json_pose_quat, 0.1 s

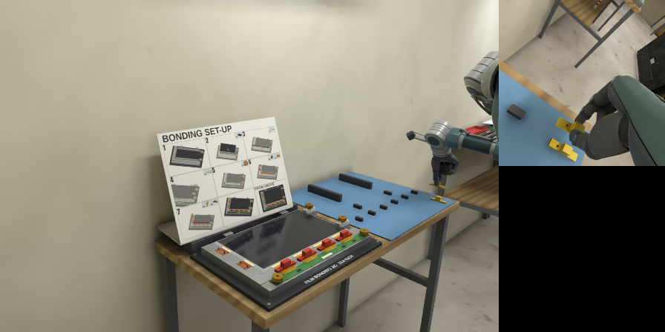R -68 -573 71, 1 0 -100, -74 -67 -1, 0, tips 15 36 124, 16 58 125, 7 44 64, -10 42 57, -22 41 51. Base. Camera 693 796 565, -5 -95 -30, -100 5 1
{"arm": {"position": [-0.068, -0.573, 0.071], "rotation": [0.002, -0.914, 0.406, -0.005], "gripper": 0.000, "thumb": [0.015, 0.036, 0.124], "index": [0.016, 0.058, 0.125], "middle": [0.007, 0.044, 0.064], "ring": [-0.010, 0.042, 0.057], "little": [-0.022, 0.041, 0.051]}, "base": [0.000, 0.000, 0.000]}

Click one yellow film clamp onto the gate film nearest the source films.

{"arm": {"position": [-0.030, -0.547, 0.089], "rotation": [0.003, -0.944, 0.329, -0.005], "thumb": [0.017, 0.050, 0.119], "index": [0.018, 0.044, 0.120], "middle": [0.007, 0.045, 0.063], "ring": [-0.011, 0.042, 0.057], "little": [-0.022, 0.042, 0.051]}}
